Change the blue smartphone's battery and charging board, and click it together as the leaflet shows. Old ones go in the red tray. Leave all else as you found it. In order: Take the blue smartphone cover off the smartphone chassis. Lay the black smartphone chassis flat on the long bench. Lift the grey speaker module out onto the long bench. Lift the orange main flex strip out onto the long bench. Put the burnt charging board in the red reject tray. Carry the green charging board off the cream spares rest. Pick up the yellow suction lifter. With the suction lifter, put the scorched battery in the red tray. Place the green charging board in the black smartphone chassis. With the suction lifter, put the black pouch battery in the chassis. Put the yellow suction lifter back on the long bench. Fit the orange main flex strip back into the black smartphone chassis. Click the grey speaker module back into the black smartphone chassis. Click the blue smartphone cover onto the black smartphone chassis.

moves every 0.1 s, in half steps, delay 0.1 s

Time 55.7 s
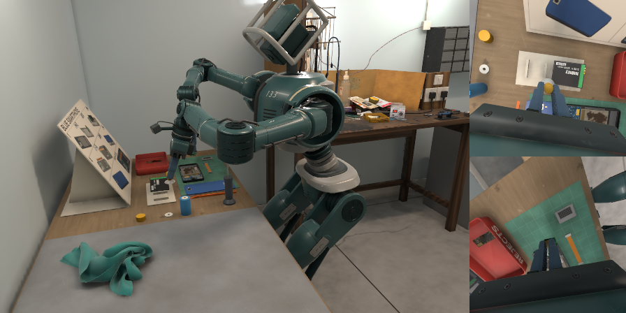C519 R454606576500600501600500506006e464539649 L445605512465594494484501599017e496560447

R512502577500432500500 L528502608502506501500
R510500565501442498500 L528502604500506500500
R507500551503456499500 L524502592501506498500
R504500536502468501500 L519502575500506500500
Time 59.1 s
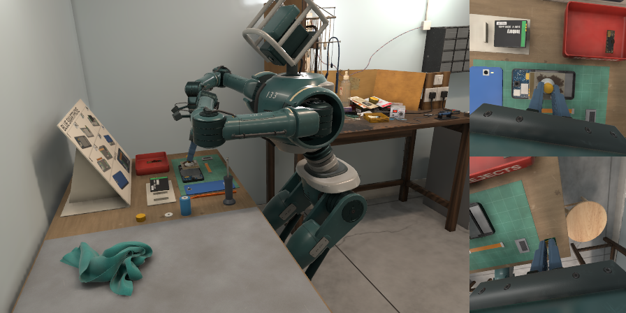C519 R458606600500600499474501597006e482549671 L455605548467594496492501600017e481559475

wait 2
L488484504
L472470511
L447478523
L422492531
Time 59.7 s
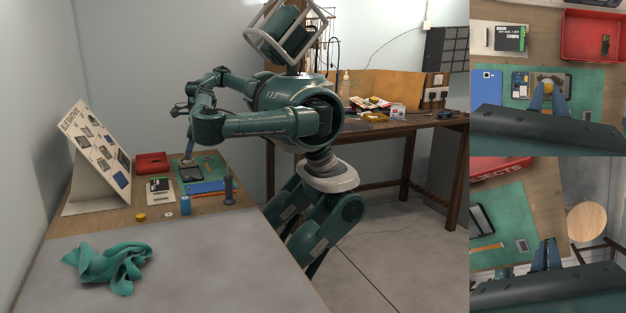C519 R458606600500600500474501597006e482549671 L452602549467594496492501600017e480557477

L410500535501502503500
L410500537
L412502536
L420506532
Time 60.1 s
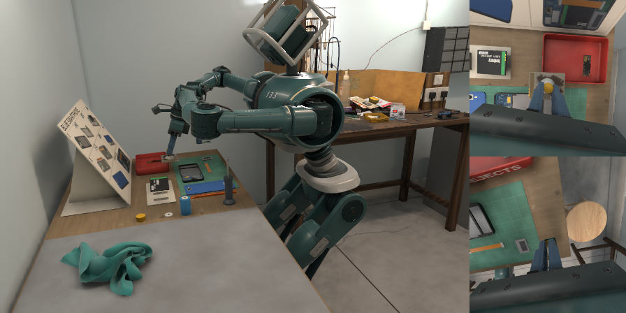C519 R458606600500600500474500597006e482549671 L434601557467594497492501600017e478556488

L443522522
L470540512
L487546506
L496542500
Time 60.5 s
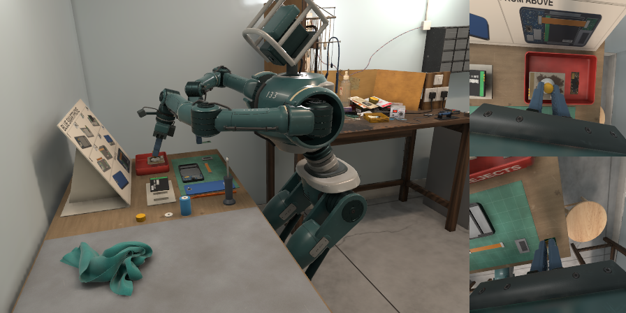C519 R458606600500600500474501597006e482549671 L422605562466594497492500600017e477559498

L500528500
L501516498
L500512500
L500514500
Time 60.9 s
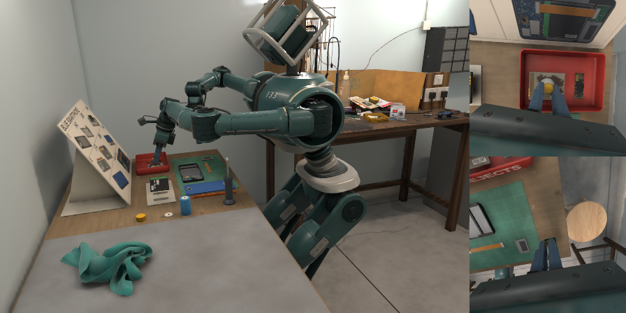C519 R458606600500600499474501597006e482549671 L421612563466594497492500600017e477562498

L501514498507500498500
L501512496515500499500
L501512496519500501500
L501512496522500499500
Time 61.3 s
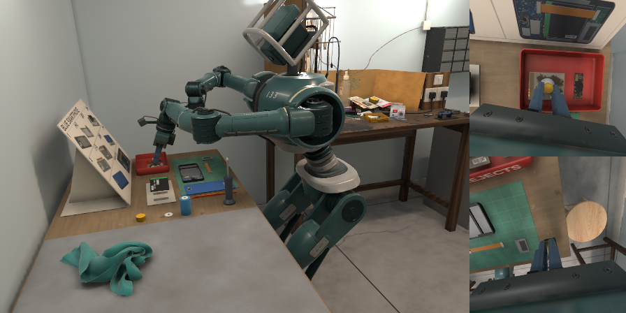C519 R458606600500600499474501597006e482549671 L421612562465593502493495600017e477563495

L500512494523500500500
L500512494523500500500
L500512494522500499500
L500510496522500499500
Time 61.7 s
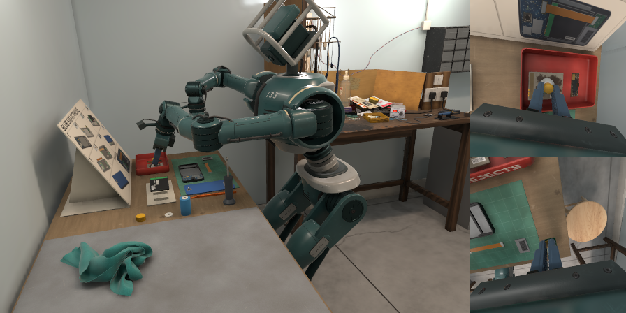C519 R458606600500600499474501597006e482549671 L421612562463592515493481598017e478566487

L500510496518500498500
L500510496513500499500
L501500496509500499500
L501490498501500498500
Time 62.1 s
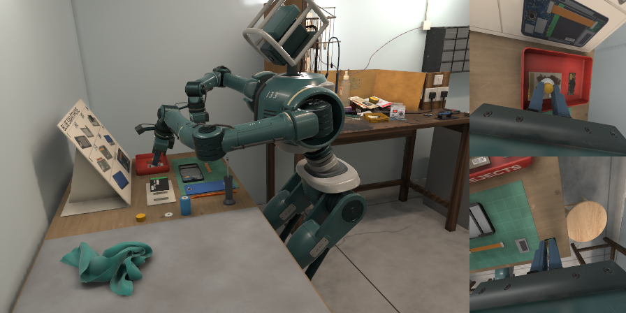C519 R458606600500600499474501597006e482549671 L421612561463588530493465594017e480570480

L499484502492500497500
L500478504485500499500
L500480504475500499500
L498480506467498496500
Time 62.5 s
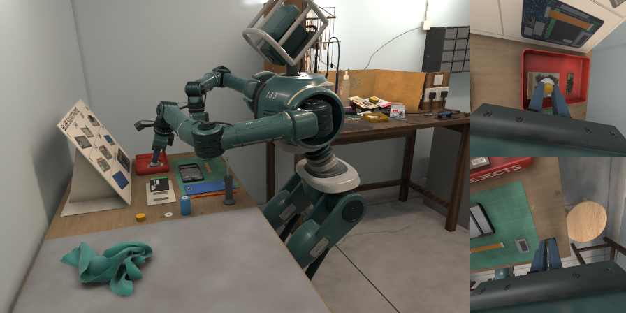C519 R458606600500600499474501597006e482549671 L421609561464590526493470595017e479567482

L500482506467498496500
L500484506469500497500
L499488504477500498500
L501492503487500500500
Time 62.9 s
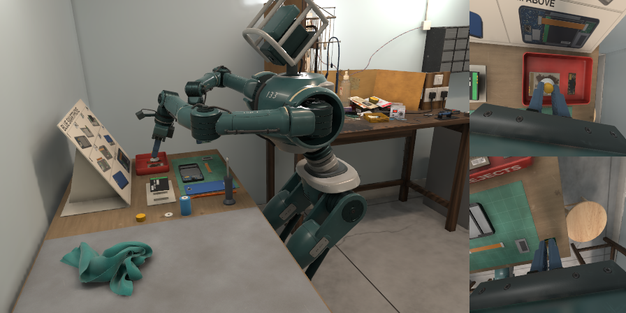C519 R458606600500600500474501597006e482549671 L421605562466594503492494600017e477559495

L502496501494500500500
hold
hold
hold
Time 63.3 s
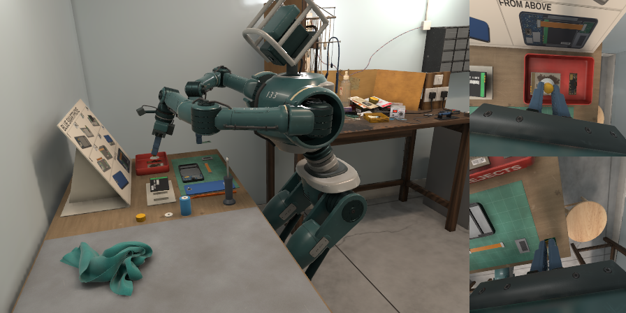C519 R458606600500600499474501597006e482549671 L421603563466594497492500600017e477557499

L500500500
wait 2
L504500482502498501500
L509500463504496501500
L518502440508494501500
R500500496 L524502424510492502500
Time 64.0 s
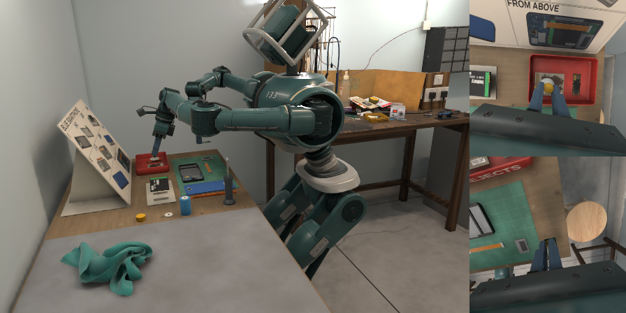C519 R458606600500600499474501597006e482549671 L422603560466594498491499600017e477557494

R494502476e478484479 L527500410510490502500
R488502453 L526498405513490500500
R480504427 L527500403513490500500
R474506407 L528502406511488500500
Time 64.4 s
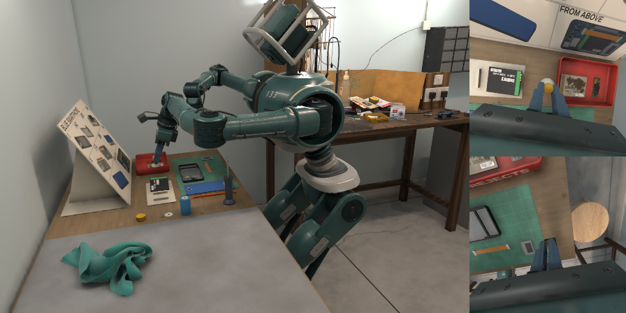C519 R457606596500600500474501597006e477546667 L427603542464593503485491598017e482559471

R473506400 L524500417510490502500
R473504399e442480402 L519500432508492501500
R475506401e452484399 L513500454504494500500
R474510407 L507500475
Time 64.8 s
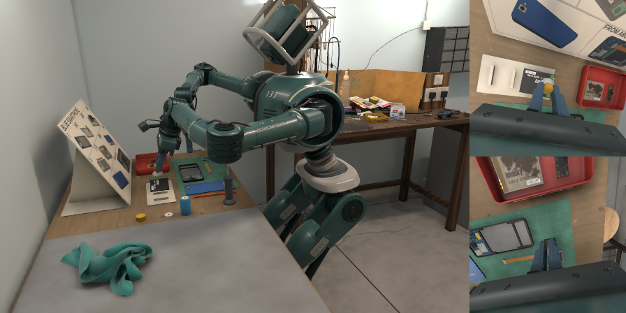C519 R451607573501600500474500597006e461542647 L433604521463592508477482596017e492562453

R482524438 L503500491502500501500
R491534471 L501500496
R497522490 L500500500500500500500
hold
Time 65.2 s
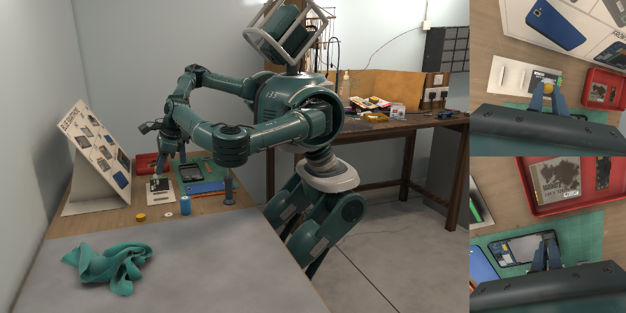C519 R447611559501600500474500597006e455543632 L434604518462592509476480595017e494563449

R500500500
hold
hold
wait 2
R497502501493500502500 L499520502
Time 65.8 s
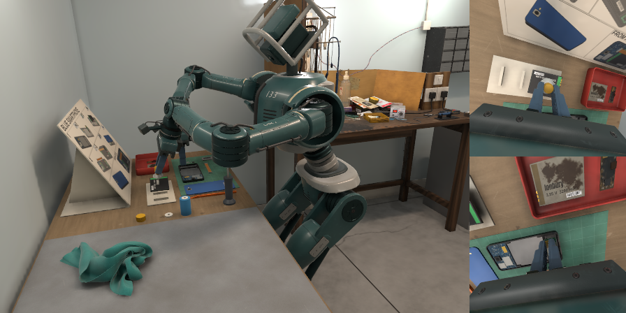C519 R446613559500600499474501597006e455544632 L434604518462592509476481595017e494563450

R497504501488502504500 L500538504498498499500
R499506502487502506500 L500534504
R500506500490500505500 L499522502500498500500
R500508500493500502500 L499518502
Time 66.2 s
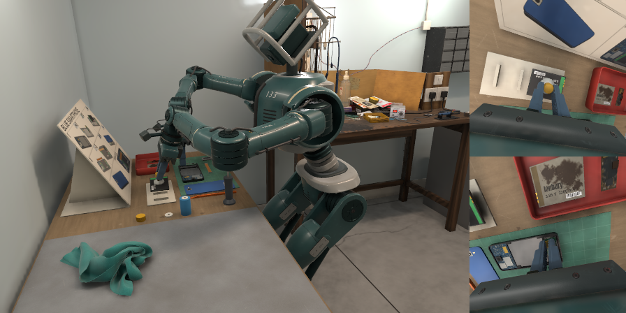C519 R446614559497600491475508596006e456545636 L434610519463592508475481595017e494565450

R500510500 L499516502
R499506502 L499512502
R499502502
R500500504
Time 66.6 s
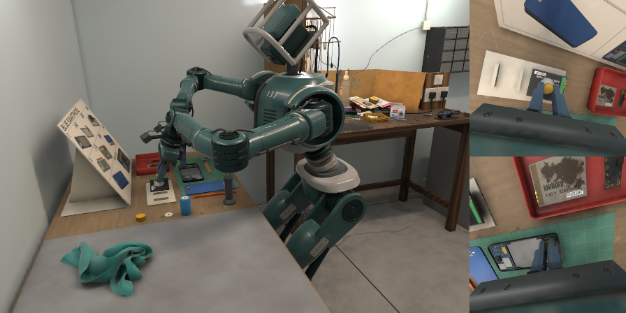C519 R446615559496599489475510596006e456546638 L434611519462592508474481595017e494566450

hold
R499502502504500500500 L499506502
R500504500507500498500 L500500500
R500506500507500498500 L500490500
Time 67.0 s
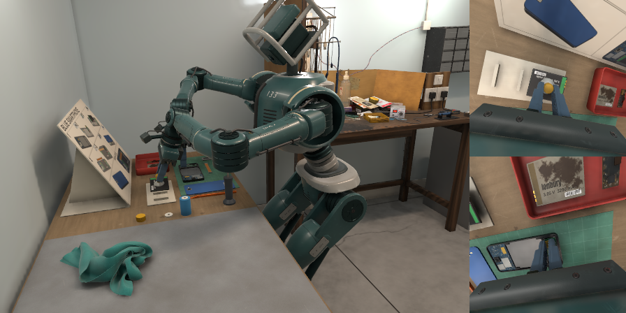C519 R446615560497600491475508596006e456546638 L434611519462592508474481595017e494566450

R500504500507500498500 L500480500
L501470498
R500502500502500501510 L501468498
R500502500500500500507 L500478500
